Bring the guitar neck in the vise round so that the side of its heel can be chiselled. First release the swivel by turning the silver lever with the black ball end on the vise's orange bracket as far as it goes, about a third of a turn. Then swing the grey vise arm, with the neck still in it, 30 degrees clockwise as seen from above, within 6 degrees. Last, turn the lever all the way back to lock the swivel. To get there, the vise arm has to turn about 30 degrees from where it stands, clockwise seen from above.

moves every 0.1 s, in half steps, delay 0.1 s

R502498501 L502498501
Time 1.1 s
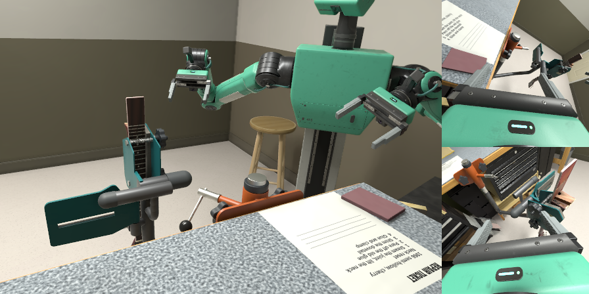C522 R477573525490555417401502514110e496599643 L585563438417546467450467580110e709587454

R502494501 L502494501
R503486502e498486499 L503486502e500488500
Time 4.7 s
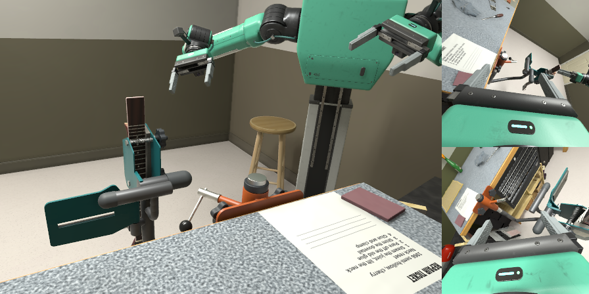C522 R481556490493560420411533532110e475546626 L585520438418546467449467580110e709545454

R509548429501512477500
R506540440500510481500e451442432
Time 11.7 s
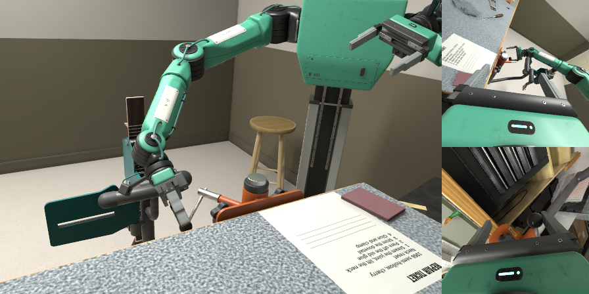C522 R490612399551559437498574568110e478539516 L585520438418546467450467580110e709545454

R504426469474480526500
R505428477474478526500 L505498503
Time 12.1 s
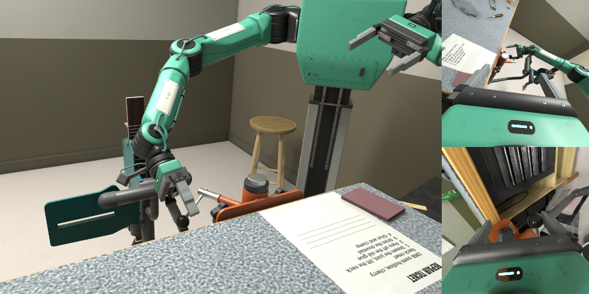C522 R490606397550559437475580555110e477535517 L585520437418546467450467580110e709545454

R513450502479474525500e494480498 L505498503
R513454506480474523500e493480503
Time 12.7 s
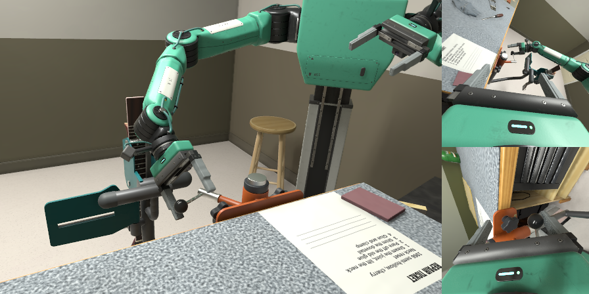C522 R493595399552559438442577526110e472529520 L585520438417546467450467580110e709545454

R516464523483474522500
R518466527483474522500
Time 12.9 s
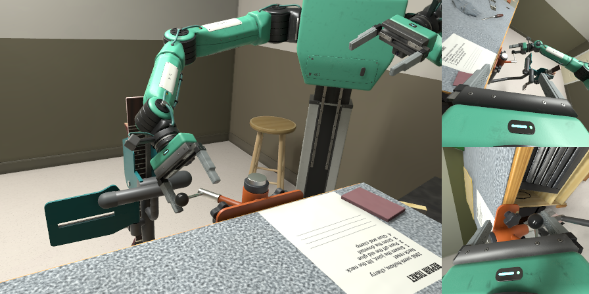C522 R494591401552559439434574514110e470528523 L585520438417546467450467580110e709545454

R519466529483474522500
R520470532482474520500
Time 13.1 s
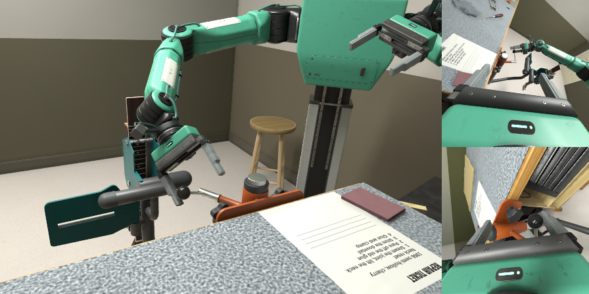C522 R496588403553560440427568503110e468526526 L585520437417546467450467580110e709545454

R518474534482472520500
R520478535482472520500
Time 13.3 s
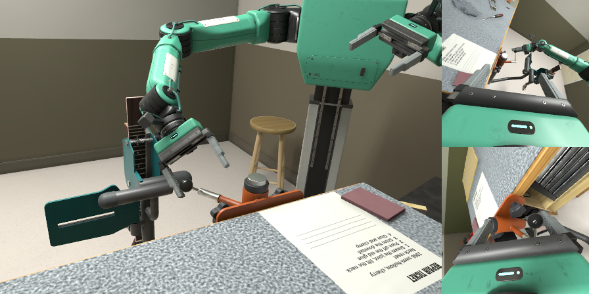C522 R498585407554560441422562491110e466524529 L585520438417546467450467580110e709545454

R520482535482474520500 L503498502
R522484536483472518500
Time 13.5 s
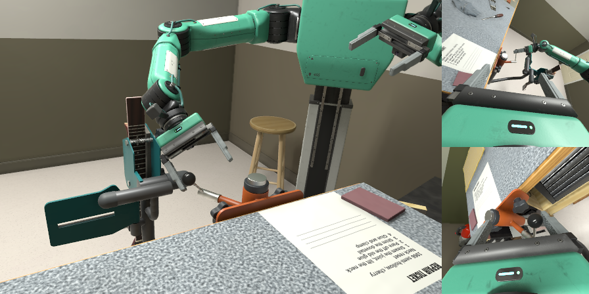C522 R499583410555560443419554479110e464524532 L585520438417546467450467580110e709545454

R523486537483472518500
R525490538483472518500
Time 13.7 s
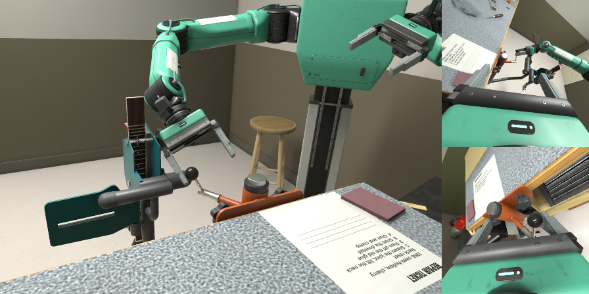C522 R501581414557561444418546467110e463523535 L585520438417546467450467580110e709545454

R525494538483472518500
R524498537482472517500
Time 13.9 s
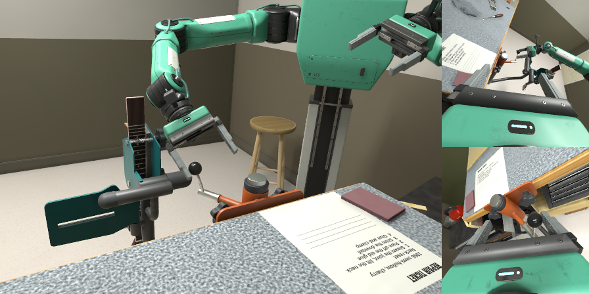C522 R502580418558561446418538456110e461523538 L585520438417546467450467580110e709545454

R522502536482472517500
R520504532483474515500 L503498502
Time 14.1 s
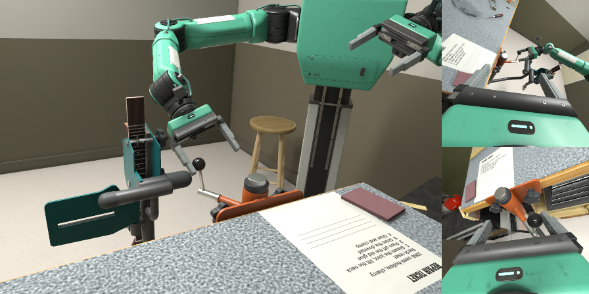C522 R504580422559561447421528445110e460523541 L585520438417546467450467580110e709545454

R516504527485476512500e498504506
R514502519493484507500e501504498
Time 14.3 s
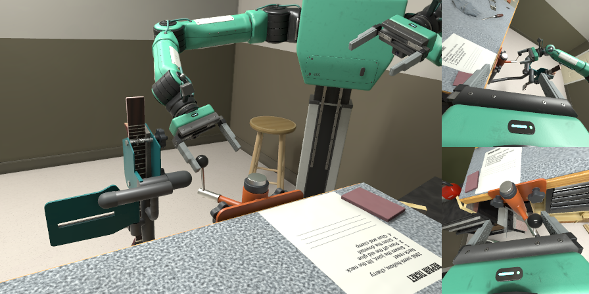C522 R505580425559562448425519437110e459524543 L585520438418546467450467580110e709545454

R516498515e502506497
Re502504497
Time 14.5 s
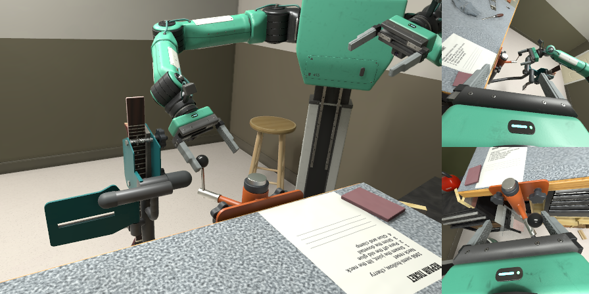C522 R504581426560562449428513432110e459524544 L584521437418546467449467580110e709545454

hold
R514496512
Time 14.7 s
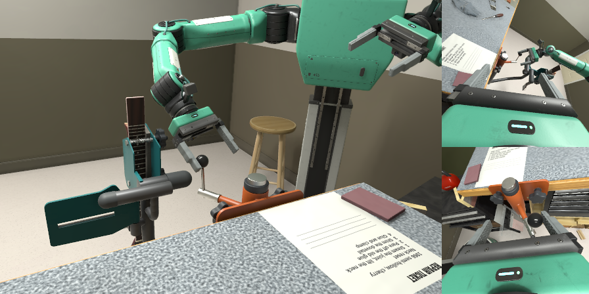C522 R504581426560562449428513432110e459524544 L585520437418546467450467580110e709545454

R498498499
R480498487502496501500
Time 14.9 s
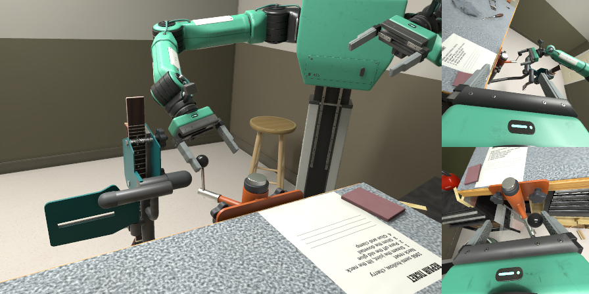C522 R504581426560562449428513431110e459524544 L585520437418546467450467580110e709545454

R468498491501494513500
R470498506501490524500
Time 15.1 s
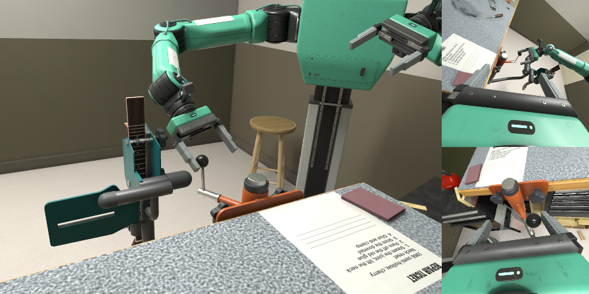C522 R503581425560562450429513430110e460524542 L585520438417545467450467580110e709545455

R475498517500486533500
R479500525500484536500
